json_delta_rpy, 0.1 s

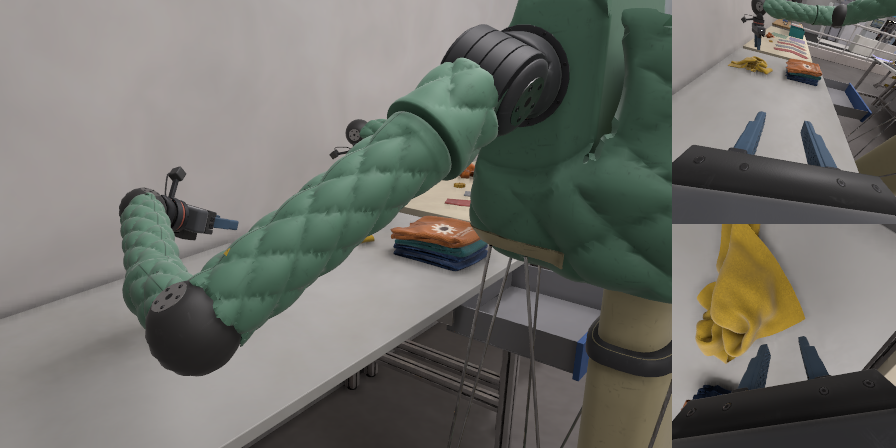R 904 -505 915, 0 0 -100, 57 -82 0, 41. L 680 261 1052, 1 -94 -34, -100 -1 0, 50. Base. Camera -353 1113 1473, 61 -73 -31, -77 -64 0

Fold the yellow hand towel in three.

{"right": {"position": {"x": 3.5, "y": -2.6, "z": -8.6}, "rotation": {"roll": 0.0, "pitch": 0.1, "yaw": 3.6}}}
